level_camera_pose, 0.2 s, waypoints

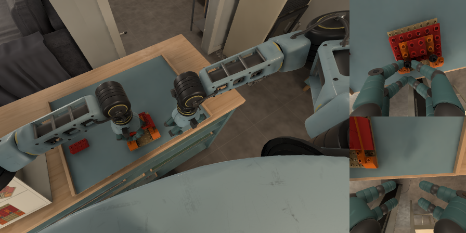R 35 531 231, 0 100 0, 88 0 48, 38, tips 18 -27 112, 19 27 111, -19 27 111, -19 -27 112. L -155 536 203, -4 100 -1, 97 4 23, 9, tips 18 12 131, 19 -13 131, -19 -5 128, -19 5 128. Base. Head -19 63. Camera 1446, 0 89 45, 100 0 0
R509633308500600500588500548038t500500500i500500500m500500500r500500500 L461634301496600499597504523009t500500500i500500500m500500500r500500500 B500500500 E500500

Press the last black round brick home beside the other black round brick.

Ri500500501 L461635301496600499597504523000t500483492i500530483m500518490r500482490
